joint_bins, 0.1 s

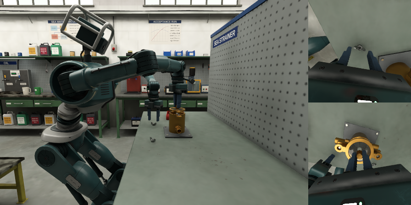R joints 105 11 -98 73 -74 90 -145, 509 -16 156, -1 0 -100, 44 -90 0, 17. L joints 109 35 -118 118 -84 68 -38, 380 123 45, 0 0 -100, 89 -45 0, 49. Torso joints 266. Base. Camera 373 -905 315, 1 99 -16, 100 -1 0

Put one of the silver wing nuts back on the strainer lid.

127 128 127 129 127 126 129 20 125 128 126 128 124 125 129 113 128 128 128 128
